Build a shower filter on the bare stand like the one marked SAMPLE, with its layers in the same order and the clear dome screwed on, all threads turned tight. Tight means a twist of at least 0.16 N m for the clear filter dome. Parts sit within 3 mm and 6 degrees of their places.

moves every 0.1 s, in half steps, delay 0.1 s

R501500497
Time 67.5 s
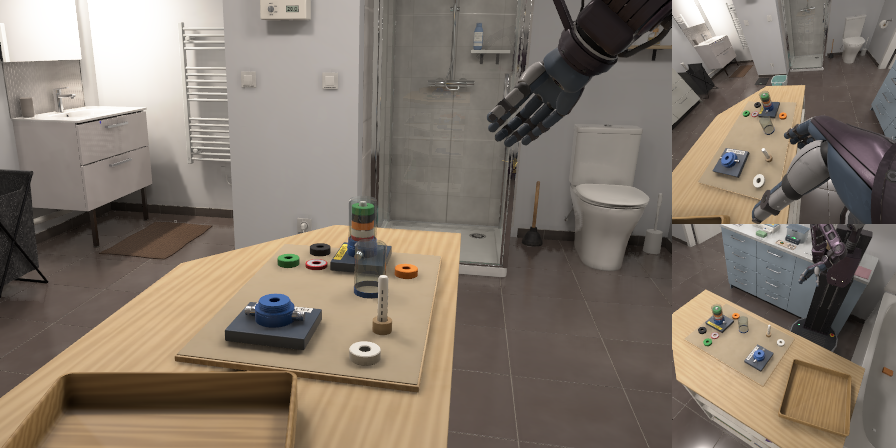C517 R548520432427569503530528591081t513490603i518589604m503590605r489590602l476588586e624469447

B500498503
B500494509
B500489519
B500483529
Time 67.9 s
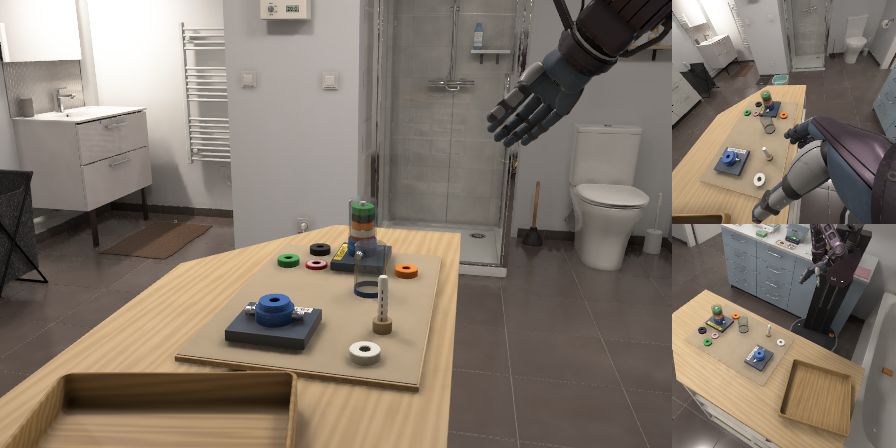C517 R547520430427569501527528592081t513490603i518589604m503590605r489590602l476588586e623469448

B500477539
B500471548
B500466556
B500462564
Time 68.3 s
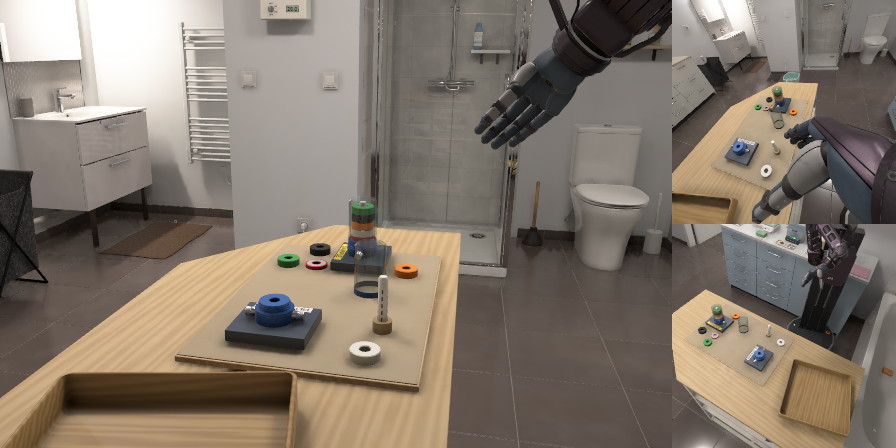C517 R542520425428569491515528595081t513490603i518589604m503590605r489590602l476588586e615469452

B501459569
B501456574
B502453578
B502451583
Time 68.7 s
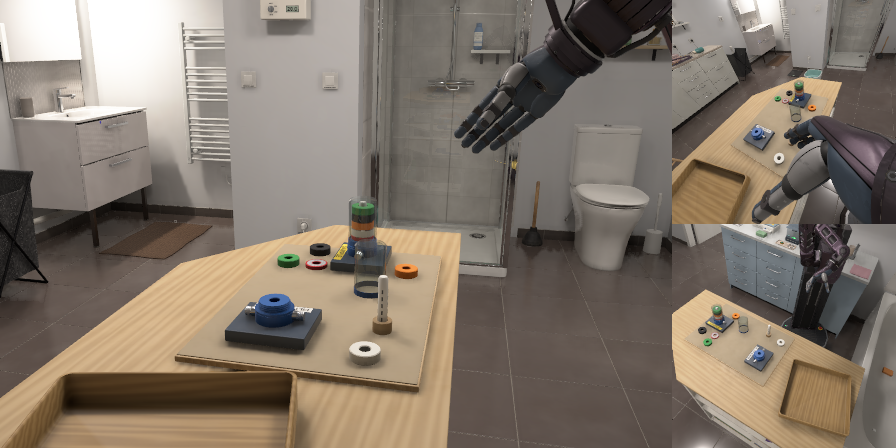C517 R536520414432569474491528596081t513490603i518589604m503590605r489590602l476588586e602469457

B502450583
B501451583
B502450584
B502452581
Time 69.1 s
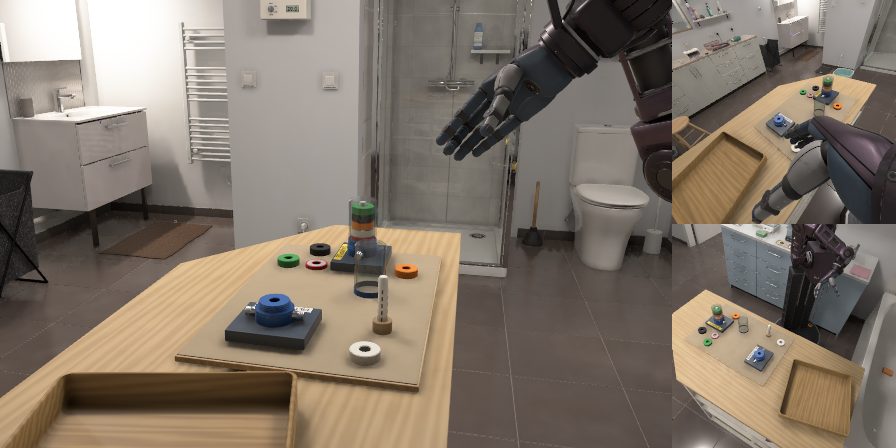C517 R533520403439569460471528592081t513490603i518589604m503590605r489590602l476588586e586469459

B502453579
R499500498 B501456574
B501458569
B500462563
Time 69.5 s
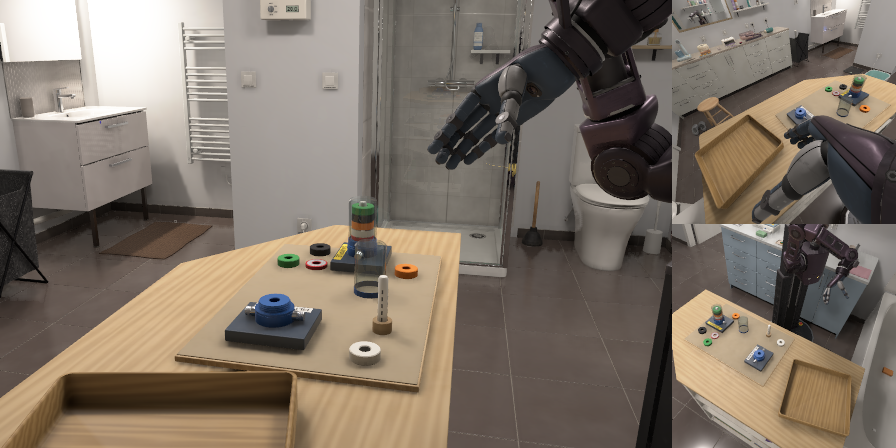C517 R531520390451569447450528582081t513490603i518589604m503590605r489590602l476588586e571469458

B500467555
B500472547
B500477539
B500483530
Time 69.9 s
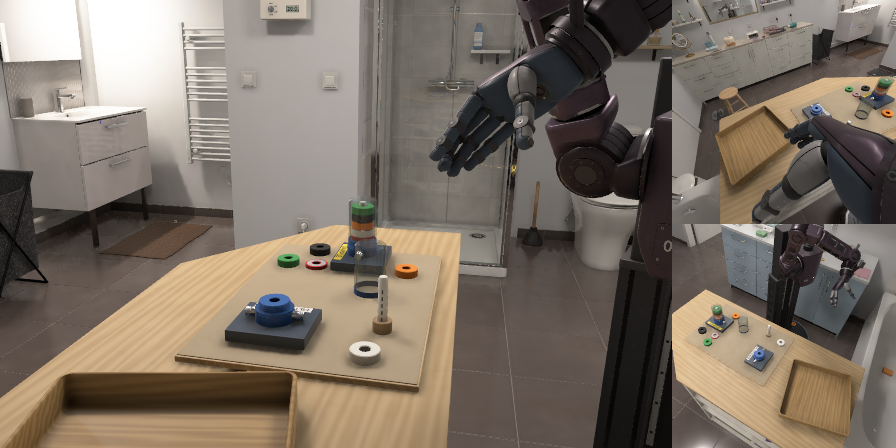C517 R532520383458569441440528575081t513490603i518589604m503590605r489590602l476588586e562469455

B500489520
B500494510
hold
hold
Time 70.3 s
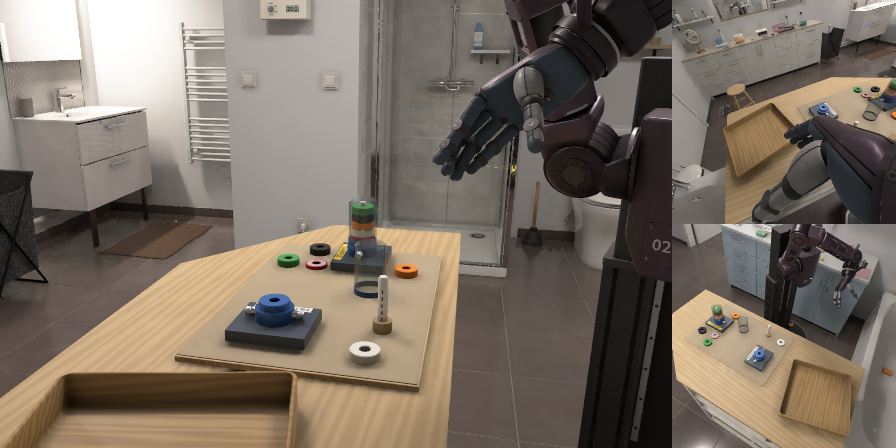C517 R533520381460569440438528573081t513490603i518589604m503590605r489590602l476588586e560469454

hold
R502494499e498494501
R500480500e500480500
R502462499e500464500
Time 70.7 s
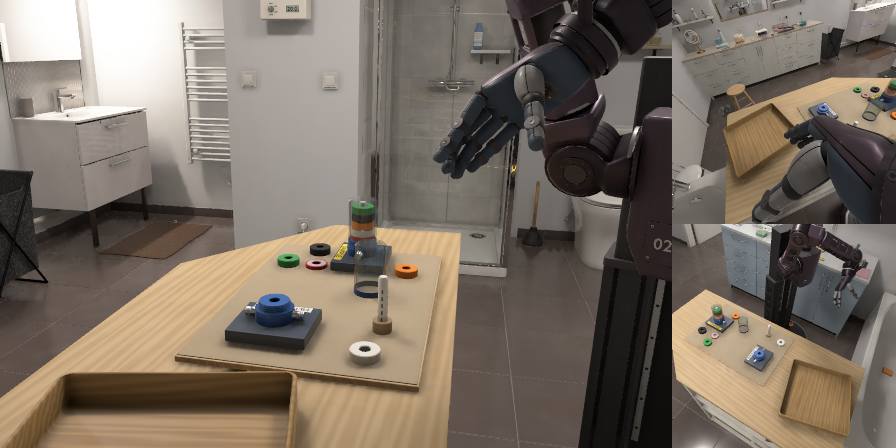C517 R532517381460569440438528573081t513490603i518589604m503590605r489590602l476588586e560468454

R504448500e501456502
R504442500e501454504
R502450499e501456502
R502456499e500456500
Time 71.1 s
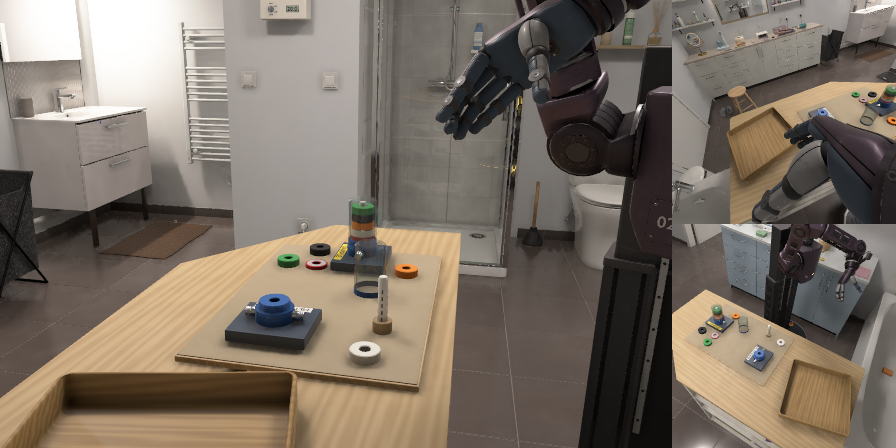C517 R533506381460569440438528573081t513490603i518589604m503590605r489590602l476588586e560459455

R502464499e497458499
R504478499e497466497
hold
R502500499
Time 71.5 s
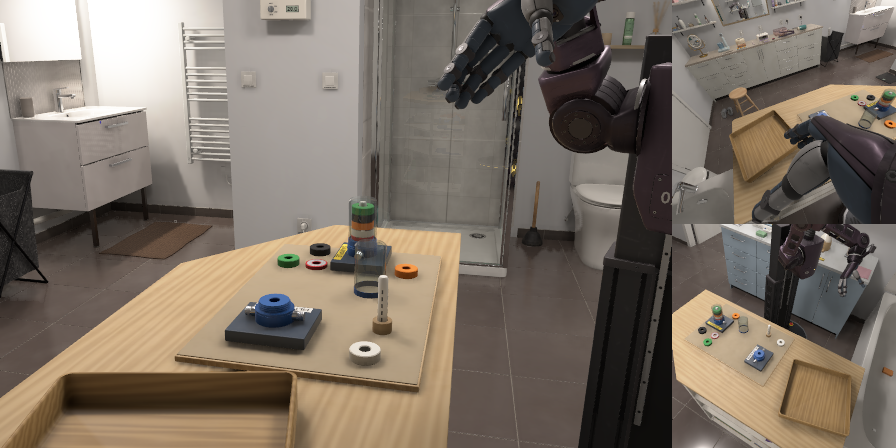C517 R533503381460569440438528573081t513490603i518589604m503590605r489590602l476588586e560452454

hold
hold
hold
hold
Ri499500500m500493500r500498500
